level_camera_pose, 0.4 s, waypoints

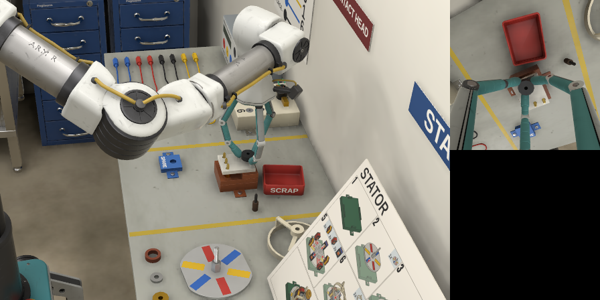R 87 951 1242, 0 100 1, -68 1 -73, 22, tips 0 -15 198, 15 9 199, -17 10 199. Base. Camera 1018, 2 60 80, 100 -4 0
R522738560500600501432501427022t500500500i500500500m500500500 B500500500

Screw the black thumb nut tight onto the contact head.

R521738560500600501403500526007t500518494i470489488m530486487
